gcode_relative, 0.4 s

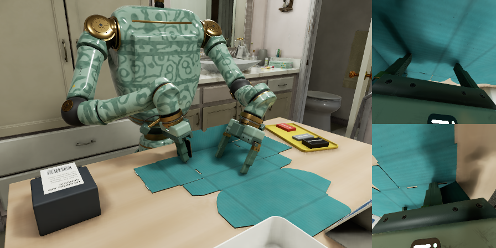R 451 -108 23, 11 26 -96, -99 1 -11, 0. L 540 3 18, 0 -47 -88, 100 0 0, 106. Base. Camera 1047 -460 372, -81 49 -33, 51 86 0

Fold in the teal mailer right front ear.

T1 G91 G1 X-15.2 Y34.1 Z0.2 A0.0 B0.0 C0.0 S0.2
T2 G91 G1 X0.0 Y0.0 Z0.0 A0.0 B0.0 C0.0 S107.1
